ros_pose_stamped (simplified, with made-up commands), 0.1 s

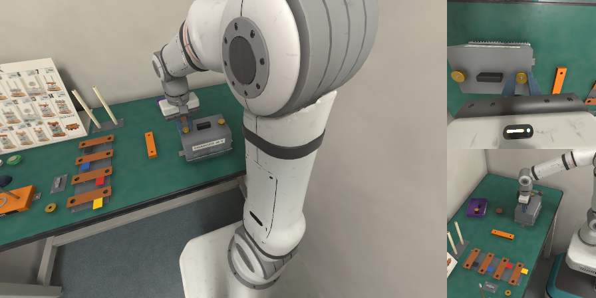R 467 95 122, 1 -1 -100, -11 99 -1, 24. Camera -4 124 555, 60 -22 -77, -34 -94 0
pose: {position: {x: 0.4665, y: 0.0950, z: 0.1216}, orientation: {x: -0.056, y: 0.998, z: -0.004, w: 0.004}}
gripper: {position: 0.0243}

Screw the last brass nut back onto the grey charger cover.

pose: {position: {x: 0.4656, y: 0.0956, z: 0.1215}, orientation: {x: 0.208, y: 0.978, z: -0.001, w: 0.005}}
gripper: {position: 0.0003}
